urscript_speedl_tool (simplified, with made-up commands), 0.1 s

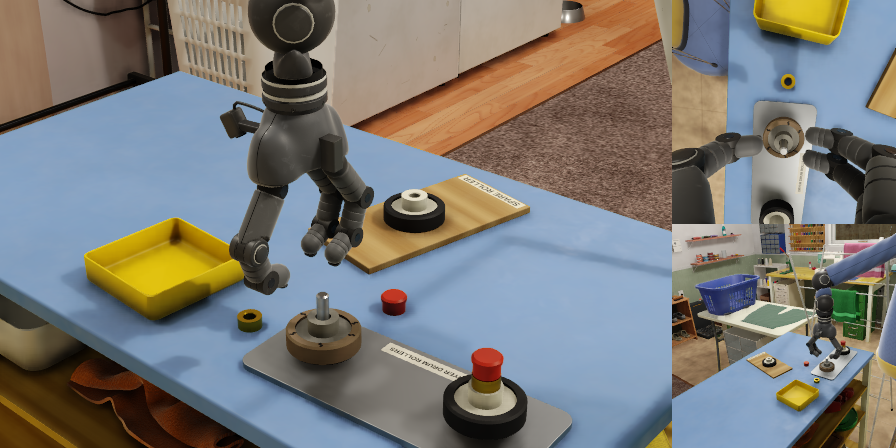R -44 556 959, 0 100 1, 61 -1 79, 47, tips 0 -36 158, 15 34 160, -15 34 161. Base. Camera 654, -1 47 88, 100 2 0

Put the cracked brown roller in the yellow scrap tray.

speedl(in_tool([-0.059, 0.008, 0.042, 0.00, 0.00, 0.00]), a=5)
rq_move(177)
set_thumb([0.000, 0.000, 0.000])
set_index([0.000, 0.000, 0.000])
set_middle([0.000, 0.000, 0.000])
set_base([0.000, 0.000, 0.00])
